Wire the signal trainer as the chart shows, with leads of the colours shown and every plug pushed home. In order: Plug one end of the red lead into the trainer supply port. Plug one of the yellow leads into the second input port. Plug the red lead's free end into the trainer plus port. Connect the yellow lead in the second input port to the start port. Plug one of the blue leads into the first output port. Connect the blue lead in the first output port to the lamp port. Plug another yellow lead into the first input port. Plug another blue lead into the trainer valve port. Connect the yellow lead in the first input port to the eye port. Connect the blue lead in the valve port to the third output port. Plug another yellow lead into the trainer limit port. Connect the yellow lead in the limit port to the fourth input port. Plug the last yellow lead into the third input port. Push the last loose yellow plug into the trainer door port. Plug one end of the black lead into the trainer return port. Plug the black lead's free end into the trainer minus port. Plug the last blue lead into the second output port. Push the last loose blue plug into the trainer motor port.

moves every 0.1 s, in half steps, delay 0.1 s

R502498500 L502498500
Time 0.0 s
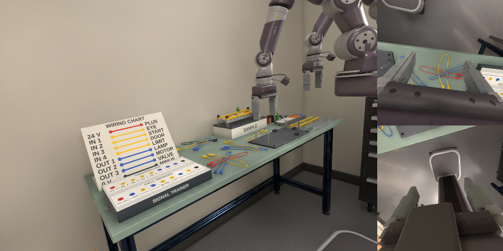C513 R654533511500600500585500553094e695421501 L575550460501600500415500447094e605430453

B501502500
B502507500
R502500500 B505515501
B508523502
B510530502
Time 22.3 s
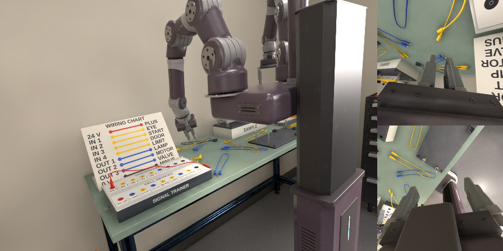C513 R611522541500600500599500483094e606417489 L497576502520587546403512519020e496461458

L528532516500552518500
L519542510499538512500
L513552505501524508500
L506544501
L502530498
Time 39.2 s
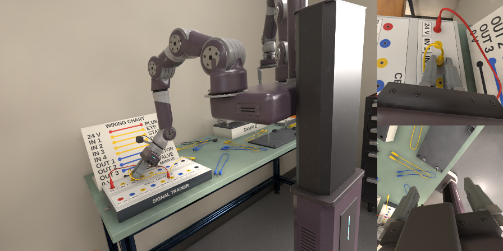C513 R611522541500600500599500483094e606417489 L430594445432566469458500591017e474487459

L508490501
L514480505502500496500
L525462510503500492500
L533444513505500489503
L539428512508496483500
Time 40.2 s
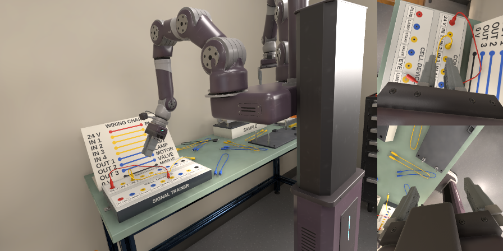C513 R611522540500600500599500483094e606417489 L450571448461586467431496573020e482454456

L566488520530430481500
L561490534533430483500
L550492545533434487500
L539496555533436491500
L526498562533436493500
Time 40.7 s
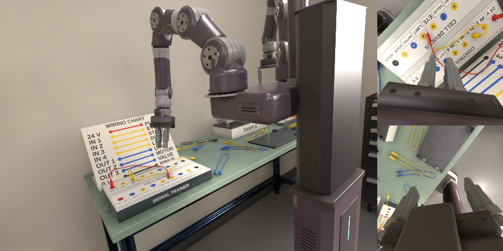C513 R611522540500600500599500483094e606417489 L465569458490597479402493517020e484446455

L512500565536436495500
L498500568536436499500
L486500568536436503500
L474498565535436507500
L465498559533436509500
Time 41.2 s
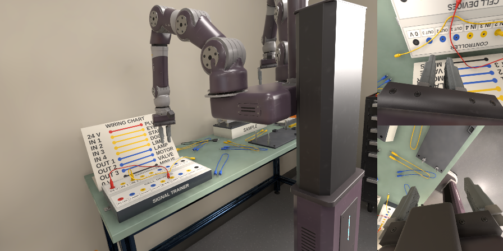C513 R611522541500600500599500483094e606417489 L463569476492600507410496458020e483446455

Re500502500 L457498552531436513500e491508513
L446496543530436515500
L437496532526434518500
L434496520524434520500
L432494506522434520500
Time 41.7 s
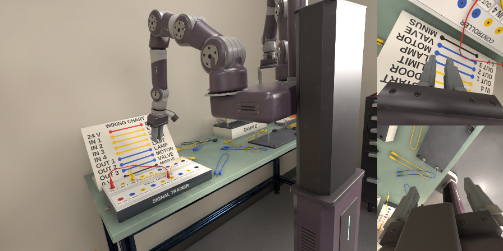C513 R611522541500600500599500483094e606417489 L450569486473594520445502417020e481448458

L433494492520434520500
L435496476516432521500
L442496463512432521500
L451496450508430521500
L462496439504428520500
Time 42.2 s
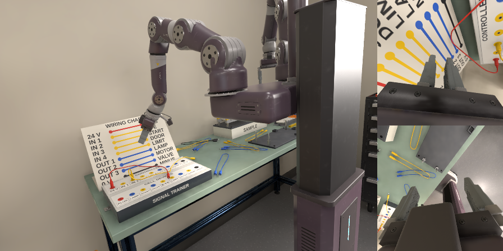C513 R611522540500600500599500483094e606417489 L432568480445583505509511401020e479454460

L475496426502426518500
L490498419499424516500
L510500413495422513500
L528500413493422509500
L548504415490422505500
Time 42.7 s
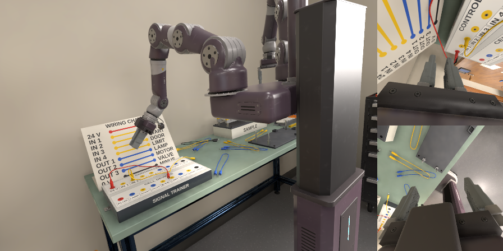C513 R611522540500600500599500483094e606417489 L430567461444576467564515424020e479458462

L567506421488422501500
L586510434488422497500
L599512447487422491500
L609516462487426487500
L608522478489432485500
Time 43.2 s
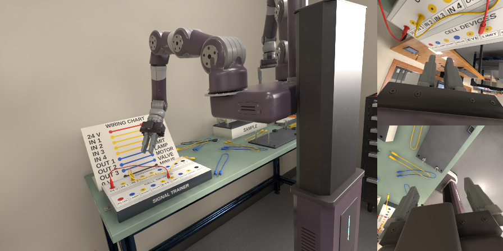C513 R611522540500600500599500483094e606417489 L451569444482571432598508483020e478463465

L583536488493448487500
L554548495497468490500
L528546495497484494500
L510534497
L502518498
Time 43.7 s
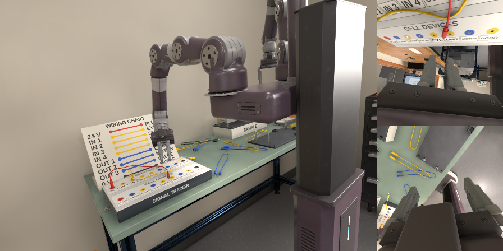C513 R611522541500600500599500483094e606417489 L467580442511567426599500515020e476475467

hold
L500500500502500500500
hold
L500502498
L502516496502500500500
L501534494502498500500
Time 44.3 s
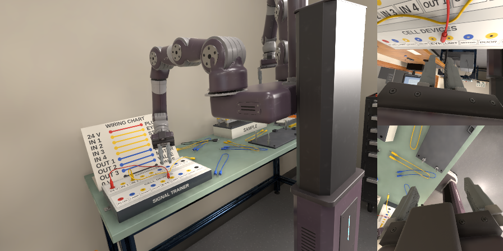C513 R611522540500600500599500483094e606417489 L467582442512567427599500516020e475479467

L503542494502498500500
L502542496
L502532496502500502500
L502522498
hold
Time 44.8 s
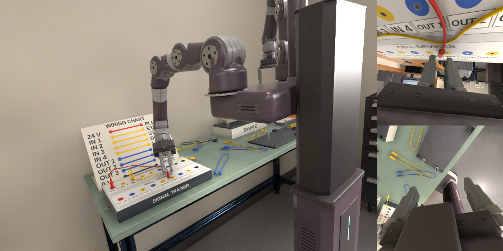C513 R611522541500600500599500483094e606417489 L467591442512568428599500517020e474487467

L500502498
hold
hold
L502502498
L502504498
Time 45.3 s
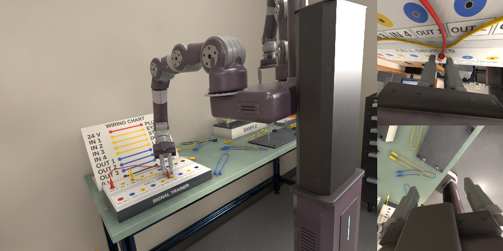C513 R611522540500600500599500483094e606417489 L467593442512568428599500517020e474488467

L502504498
L502504498500500500479
hold
hold
hold
hold
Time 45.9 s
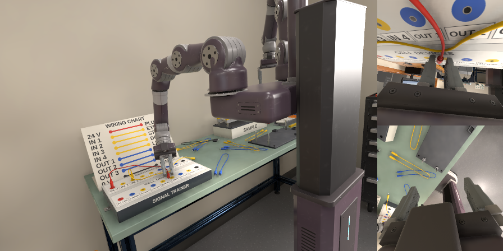C513 R611522540500600500599500483094e606417489 L468594442512568428599500517020e475489467

hold
hold
hold
L500496498
L500484498
L500468498
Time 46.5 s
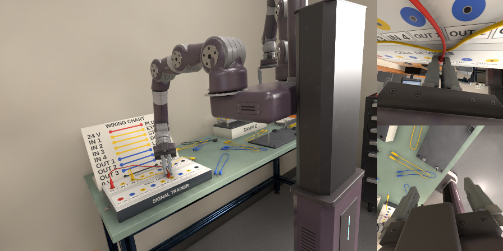C513 R611522541500600500599500483094e606417489 L468594441512568428599500517011e474488467

L497444494502500500500
L495426488506498503500
L486422475519492510500
L478430458534488517500
L470448441546484524500
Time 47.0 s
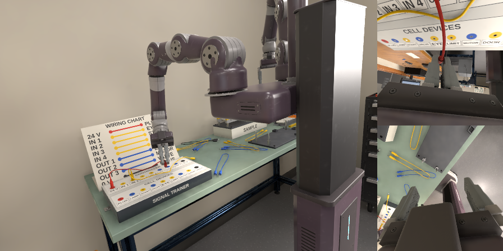C513 R611522541500600500599500483094e606417489 L466579439511574434598503519011e473470463

L464466435553480527500
L464482439551480527500
L469492447547484526500
L474496454542486522500
L478494460538486519500
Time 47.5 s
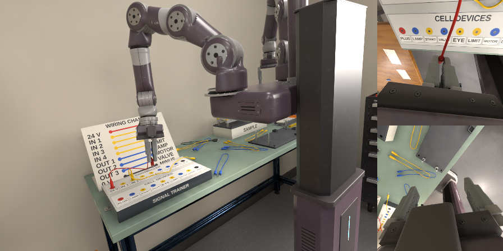C513 R611522540500600500599500483094e606417489 L457572424498597474592512538010e467447434

L480494460536486519500
L482494457536488519500
L479490450540486520500
L472484440548482524500
L466478435555480529500e558534408
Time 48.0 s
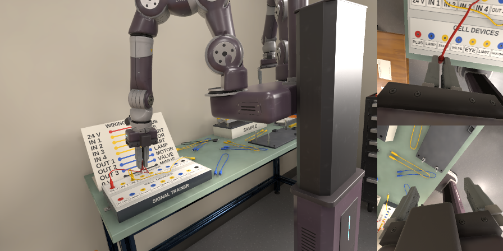C513 R611522540500600500599500483094e606417489 L449570411479597513582510556010e489450402

Re500500498 L462476433557480531500e515530406
L461488443549482528500e488536415
Re500500502 L467512467532488519500e478546440
L475530490517492510500e473546464
L484530503
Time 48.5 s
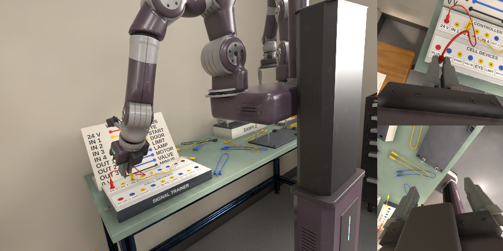C513 R611521540500600500599500483094e606417489 L440568398455577546572500570010e487461383

L495524509
L501512506500500500500
hold
hold
hold
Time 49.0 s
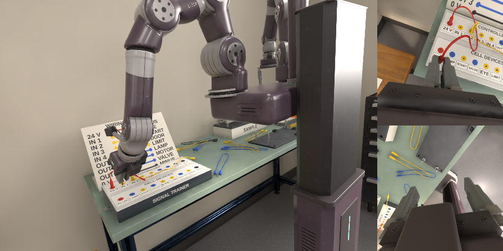C513 R611522540500600500599500483094e606417489 L438572399453575546571500571010e485464383

hold
hold
L502498504
hold
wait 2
L491512511
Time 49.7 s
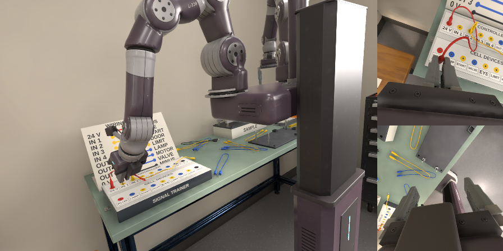C513 R611522540500600500599500483094e606417489 L438572399454575546571500571010e485463383

L482526522
L473538533
L468546539
L469550537500500502500
L477546530
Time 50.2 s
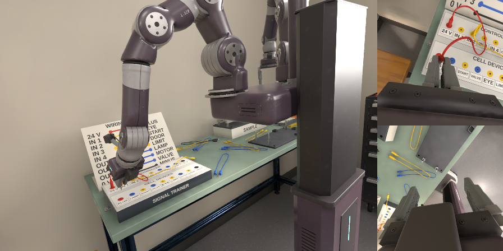C513 R611522540500600500599500483094e606417489 L432582407454576547571500570010e479474388

L488534517500498502500
L496522504
L502510500
hold
L502500500
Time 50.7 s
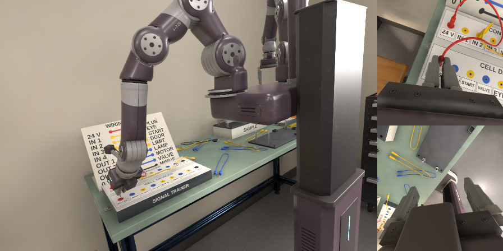C513 R611522540500600500599500483094e606417489 L429589410453575547571500571010e477480389

hold
L500500500
L500502498
L500506498
L500508498
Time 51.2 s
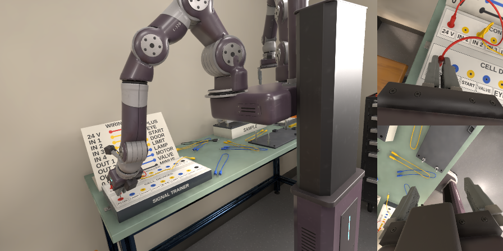C513 R611522540500600500599500483094e606417489 L429590410453575547571500571010e477481389

L500510498
L502510500
L502510500
L500512500
L500514500
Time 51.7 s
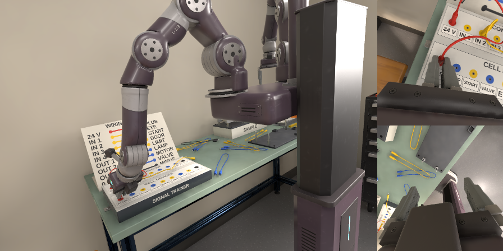C513 R611522540500600500599500483094e606417489 L429592410453575547571500571010e476484389

L502514500
L502518500
L502520500
L502518500
L502516500
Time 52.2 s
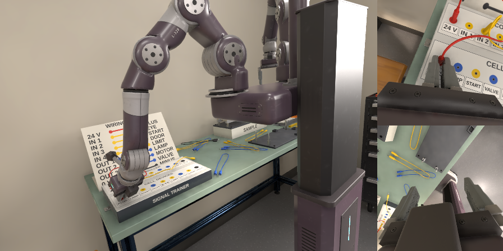C513 R612522540500600500599500483094e606417489 L429594410452574548571501571011e476486388

L502514500
L502512500
L502510500
L502508500
hold
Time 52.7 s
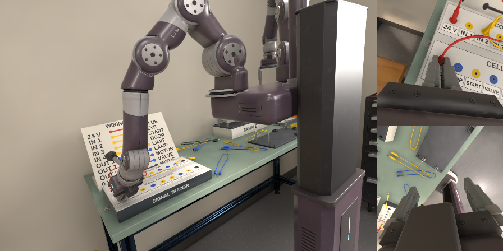C513 R611522540500600500599500483094e606417489 L429594410452574548571500571010e476486388

hold
L500500500500500500500
hold
hold
hold
L502498500
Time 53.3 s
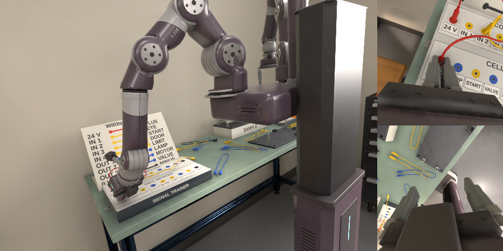C513 R611521540500600500599500483094e606417489 L429594410452574548571500571010e476485388

hold
hold
hold
L502498500500500500510
L502498500500500500507
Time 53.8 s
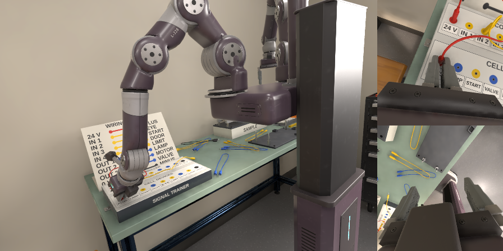C513 R611521540500600500599500483094e606417489 L429594410452574547571500571020e476485388

hold
hold
hold
L506494495498500498500
L511486491496500496500
L517466484493500493500
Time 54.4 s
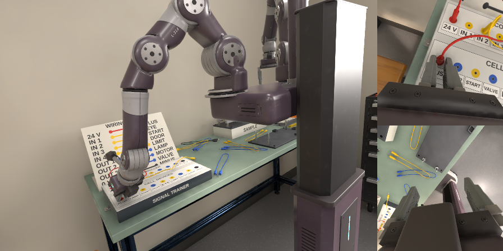C513 R611521540500600500599500483094e606417489 L430594409453575547571500571017e476484388

L522444480491500491503
L526428479487502489500
L529420483485508485500
L532432501480526484500
L534452519477542486500
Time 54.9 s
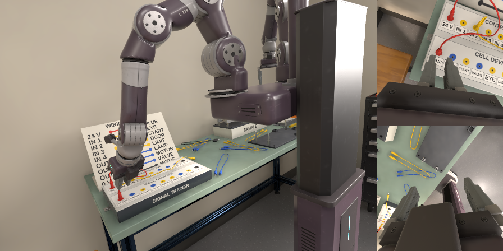C513 R611522540500600500599500483094e606417489 L436576404462584539574502568020e481461390

L533472533475556490500
L532482537475566492500
L527488532475566494500
L520490524476564498500
L512492521474566502500
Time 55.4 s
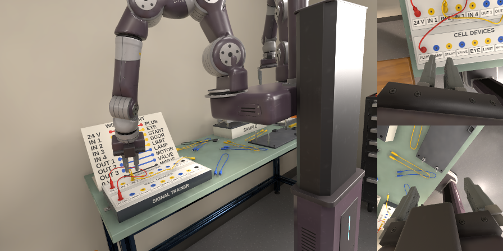C513 R611522540500600500599500483094e606417489 L444570411486594532597507525020e477452397

L506494522472566505500
L498496522475566508500
L490496523477568512500
L483498528477568514500
L477498534479568516500
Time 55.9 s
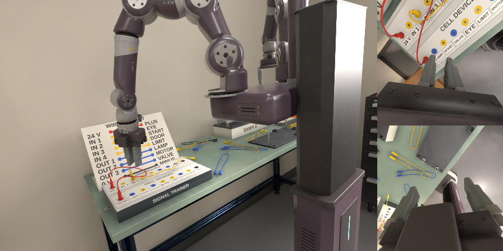C513 R611522540500600500599500483094e606417489 L444569418493599512589512455020e472447411

L476498540482566518500
L474498545486562517500
L473498557488564519500
Re500502500 L474498567490568521500e483498554
Re500504500 L479496578492568521500e491500555
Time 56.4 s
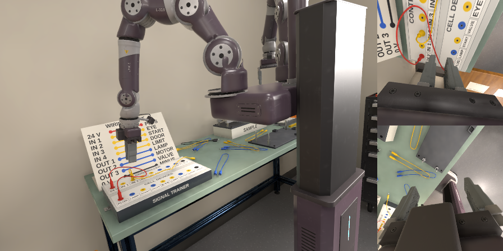C513 R611522540500600500599500483094e606417489 L437569429483598505549513414020e469447421

L482496588494568521500
L492496591496568518500
L503494592498566518500
L513496599499568516500
L524496604501572516500
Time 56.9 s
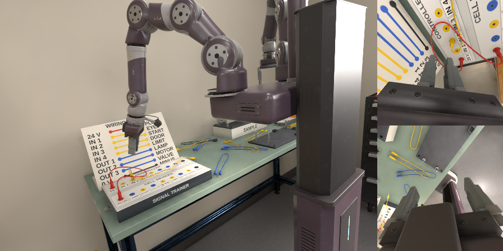C513 R611522540500600500599500483094e606418489 L434569452471595514485510402020e470448434

L536496605503572514500
L550498606503572512500
L564498601503574510500
L575500591503574508500
L580502579501570506500
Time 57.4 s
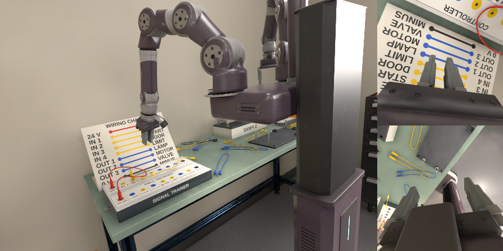C513 R611522541500600500599500483094e606418489 L446568484478591536421505439020e477450449

L585506568498568504500
L592512560498570502500
L597520551496572502500
L602526539494574503500
L601530527492572503500
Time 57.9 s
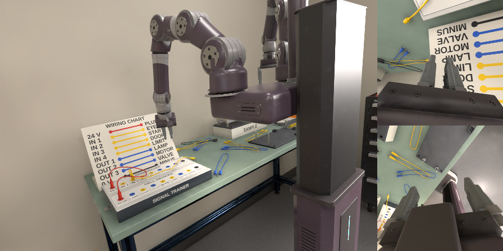C513 R611522540500600500599500483094e606418489 L468571500498591541400501494020e483453459

L594538515492568503500
L583546506492562503500
L558552501494544503500
L532554499496524500500
L512544497498510500500
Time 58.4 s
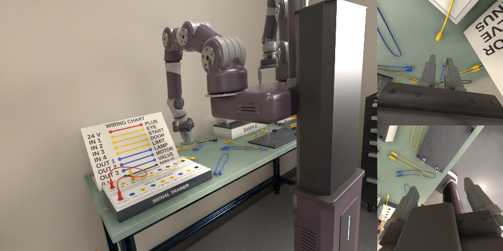C513 R611522541500600500599500483094e606418488 L492585505517594528414500552020e491464472

L502532496
L498516496
hold
L500498498
hold
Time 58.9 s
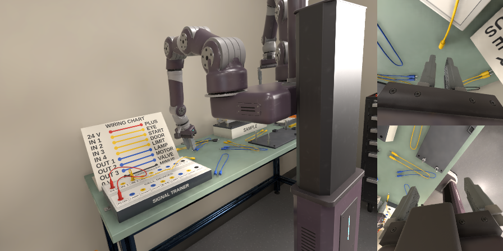C513 R611522541500600500599500483094e606418488 L493591504518595527416500554020e490469473

hold
hold
L500498496
L499498494
hold
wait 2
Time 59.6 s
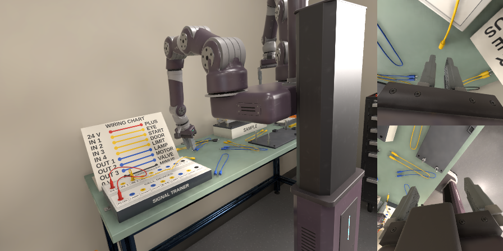C513 R611522541500600500599500483094e606418489 L493590504518595527416500554020e490469473

L500514500500504500500
L500532502500508500500
L500544502500508500500
L500548500500506500500
L500538500
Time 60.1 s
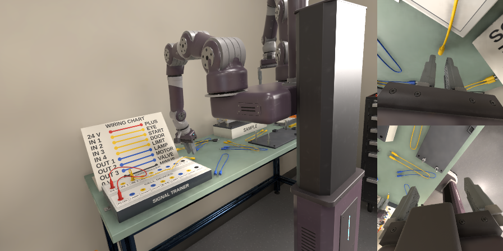C513 R611522541500600500599500483094e606418489 L493598505519595526419501558020e489475474

L500522500
L500508498
hold
hold
hold
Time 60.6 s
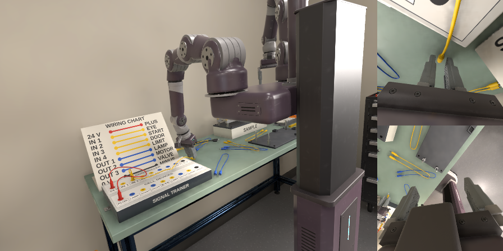C513 R611522541500600500599500483094e606418488 L493603505519595526419500559020e489481475

L500502500
L500506500
L500506498
L500502498500500502479
hold
hold
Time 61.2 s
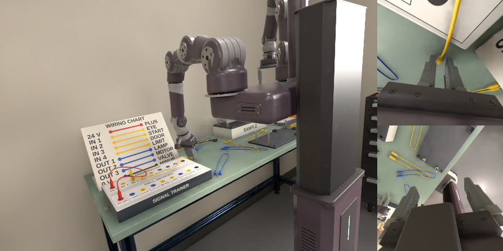C513 R611522541500600500599500483094e606418489 L493604505519595526419500558012e489482475

hold
hold
L500484498
L500466496
L499442494
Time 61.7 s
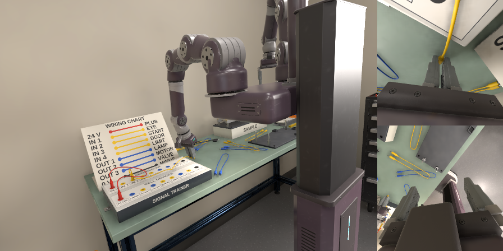C513 R611522541500600500599500483094e606418489 L493602505518595526419500559010e489481475

L499422490502502500500
L494410478506502499500
L488408463512502501500
L481416446516504504500
L474428432519504512500
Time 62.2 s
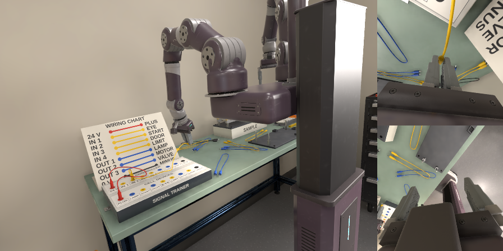C513 R611522541500600499599500483094e606418489 L490578498517593534420492559010e488457465

L465448423520502524500
L458470414517500535500
Re500502500 L455486406508498547500e518490432
Re500500500 L453496404495496557500e530498451
L450500400478494560500e536502475
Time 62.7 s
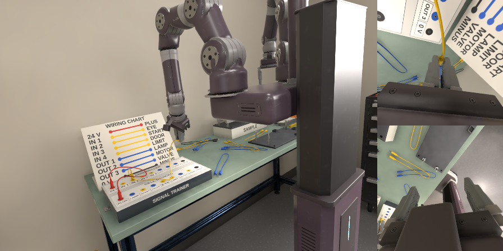C513 R611522540500600500599500483094e606418489 L480570478490589545427462557010e489450448

L450500398463494560500e534504499
L454496398451494555500
L459492401440494548500
L463486405431494537500
L467480409428492525500
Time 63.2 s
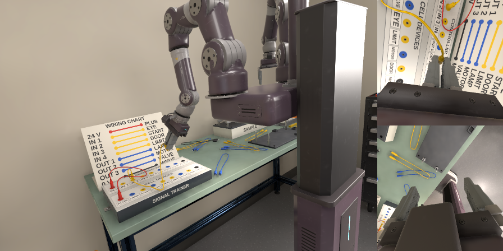C513 R611522540500600500599500483094e606418488 L467569450445584504447461575010e497451451

L474480414429490515500
L477486422434490506500
L478506440450492501500
L480526456470494499500
L483532471484498501500
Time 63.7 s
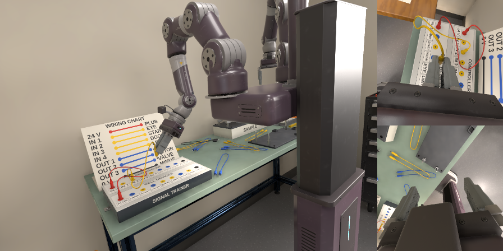C513 R611522541500600500599500483094e606418488 L460568433442572461443498582010e491458460

L491526485
L497514494500500500500
L500504498
hold
L500500498
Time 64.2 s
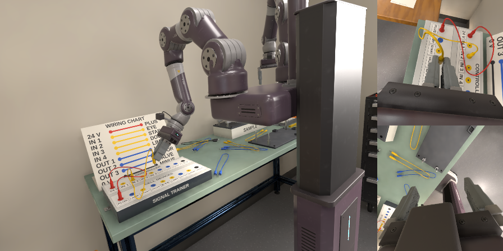C513 R611522540500600500599500483094e606418488 L459572431442571459442500582010e488462461

hold
hold
hold
hold
hold
